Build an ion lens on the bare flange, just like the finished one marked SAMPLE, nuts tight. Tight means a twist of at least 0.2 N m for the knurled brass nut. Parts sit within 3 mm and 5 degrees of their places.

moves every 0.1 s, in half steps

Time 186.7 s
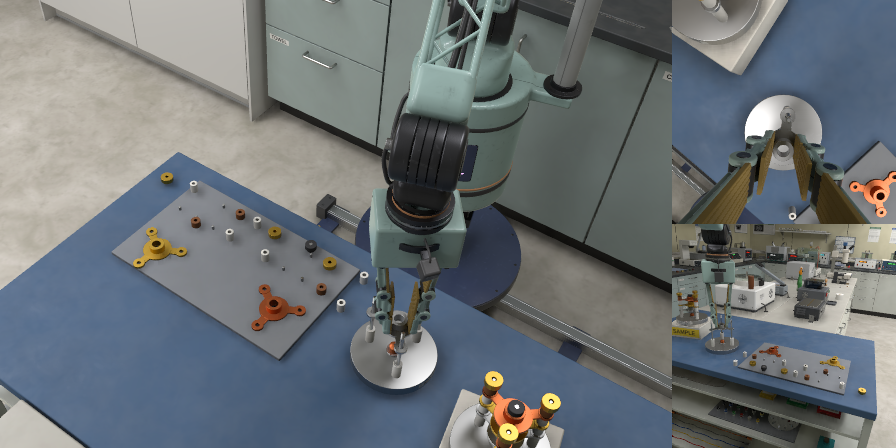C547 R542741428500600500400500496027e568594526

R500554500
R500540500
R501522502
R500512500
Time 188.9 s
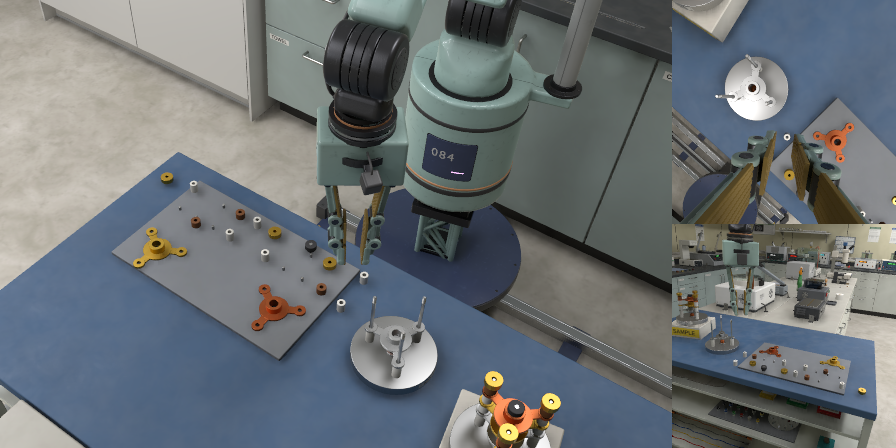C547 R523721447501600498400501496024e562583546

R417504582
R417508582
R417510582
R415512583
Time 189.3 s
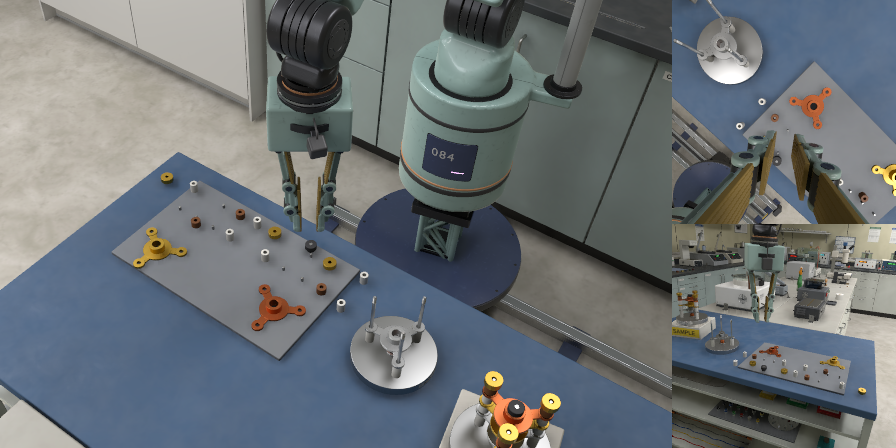C547 R505722464501600498400501496024e555579555

R415516583
R417518582
R417522582
R419524580
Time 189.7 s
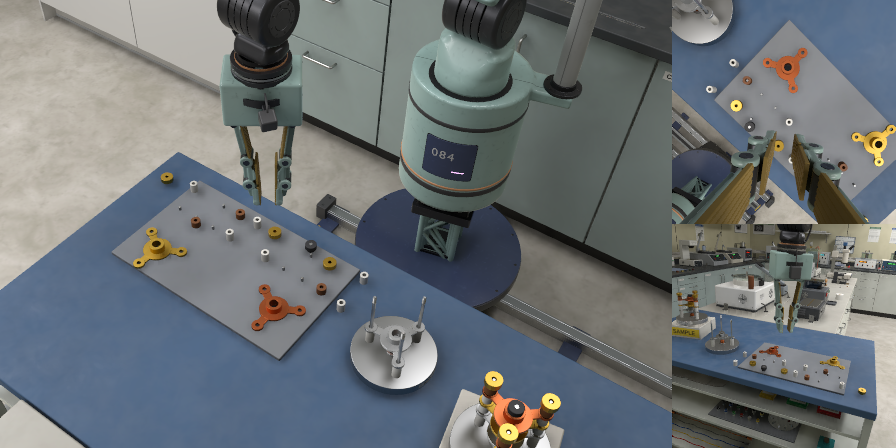C547 R485726484501600498400501496024e547578563

R419528580
R417530579
R419534580
R422538578
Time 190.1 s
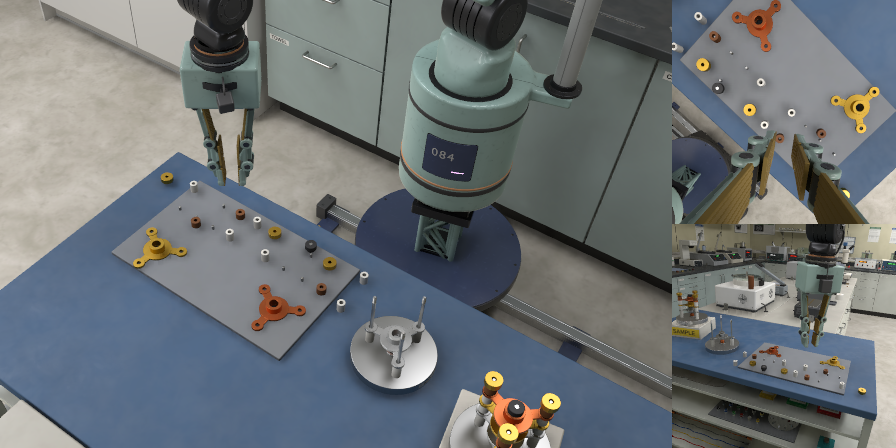C547 R468733502501600498400501496024e537579569

R422544575
R423550574
R428558570
R437562562
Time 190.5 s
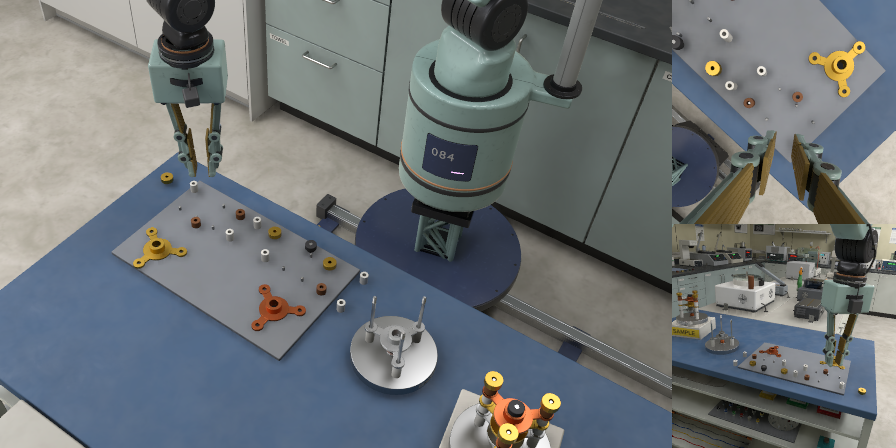C547 R452744517502600499400502496024e525584572

R454556545
R475540526
R488522510
hold
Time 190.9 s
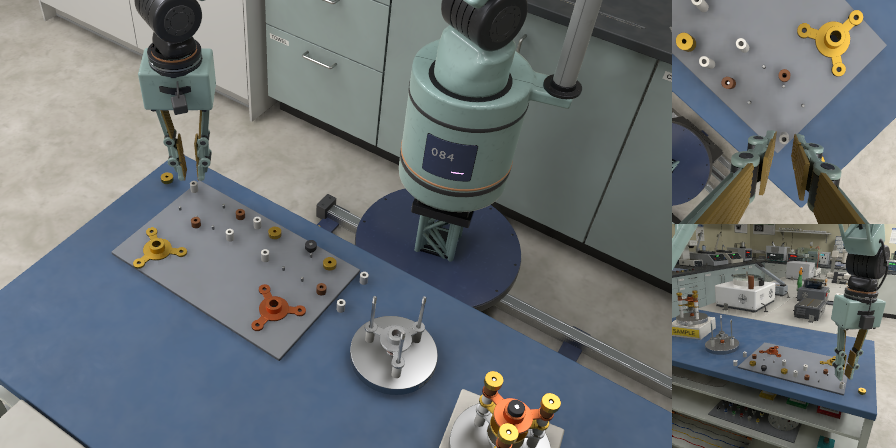C547 R446752522501600499400501496024e518587572

R500500500503500503500
hold
hold
R500514500
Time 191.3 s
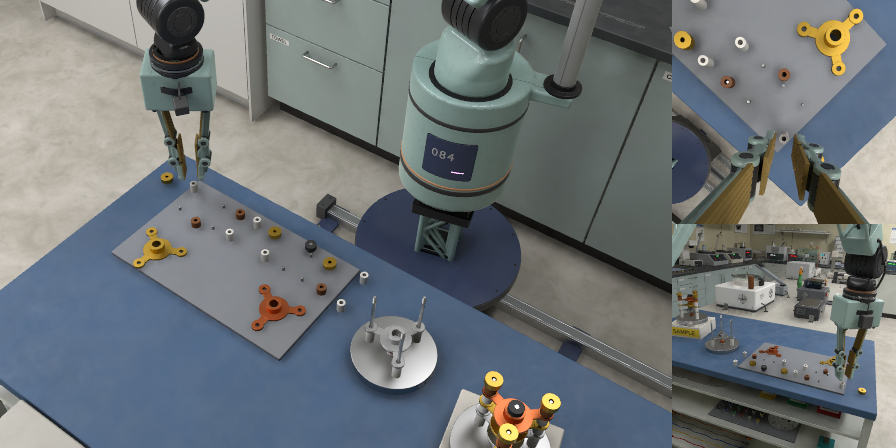C547 R446752522500600500400500496024e518587572

R500530500
R499538498
R502534499
R500526500
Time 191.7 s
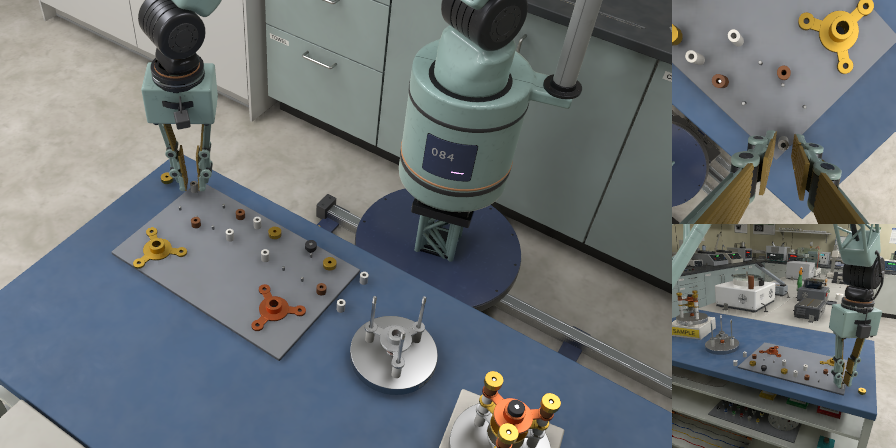C547 R446759522500600500400500496024e515590569

R501516502
hold
hold
hold
R499500498500500500476
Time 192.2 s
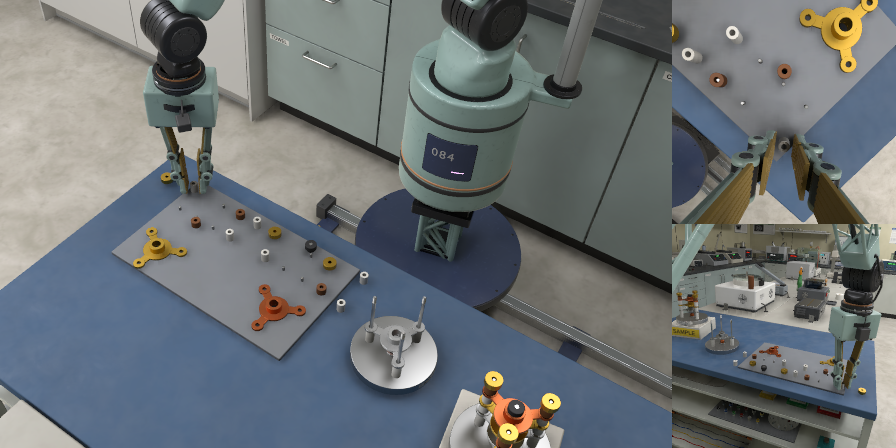C547 R447761522500600500400500496024e514591569

hold
R500500500
hold
hold
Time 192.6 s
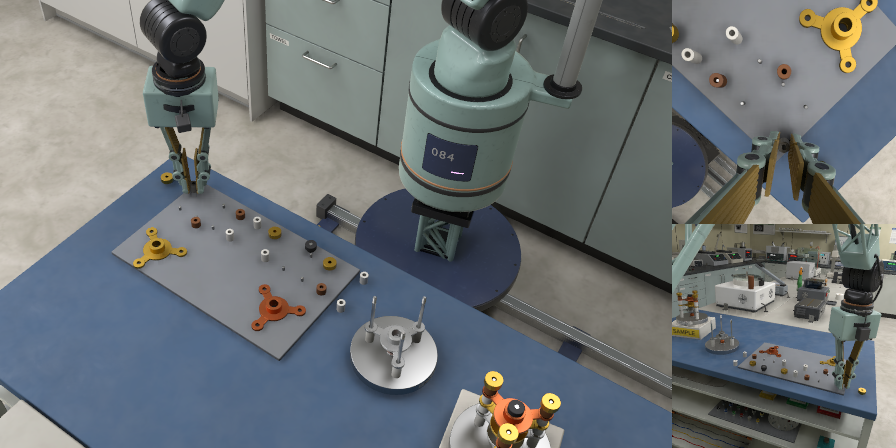C547 R447761522500600500400500496014e514591569

hold
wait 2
R500482500
R505460496
R524444475
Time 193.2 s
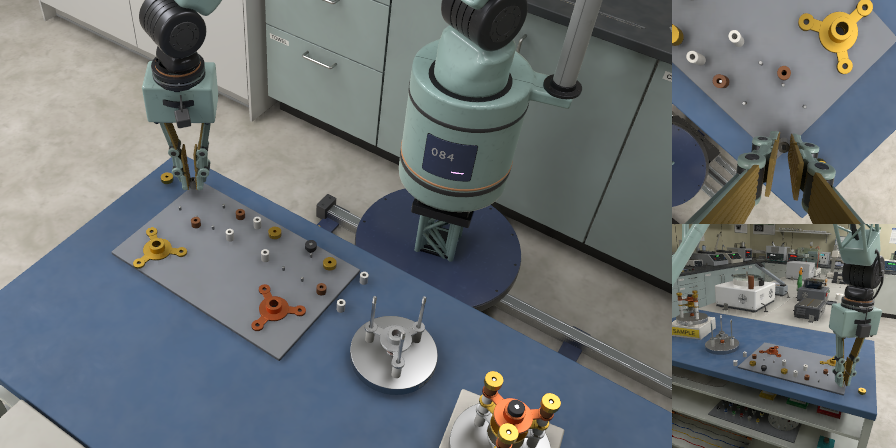C547 R447756522500600500400500496014e516589570

R544444450
R565450431
R574458420
R576464416
